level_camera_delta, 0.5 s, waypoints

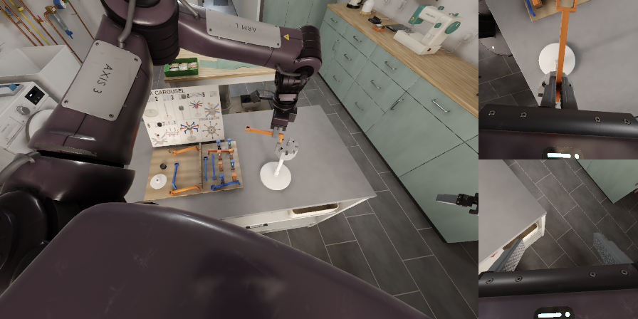R 569 386 108, 40 83 39, 86 -20 -47, 110. L 130 438 393, 0 100 0, 25 0 97, 7. Base. Head 22 57. Camera 1609, 0 84 54, 100 0 0

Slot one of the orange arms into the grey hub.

R501500500 L499509500500499500493 B500499500 E501500
